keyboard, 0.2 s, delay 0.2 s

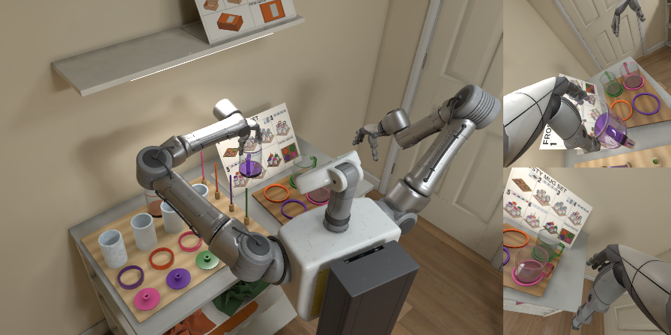R 471 1050 1361, 0 100 0, -42 0 91, 104, tips 9 -10 133, 25 112 135, 7 113 135, -11 113 131. L 0 988 1299, 0 100 1, -61 1 -80, 83, tips 11 -3 134, 26 -103 136, 7 -102 135, -11 -46 61. Base. Camera 1320, 0 64 76, 100 -1 0

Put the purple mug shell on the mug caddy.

L> d25 f18 s5 e8 x15
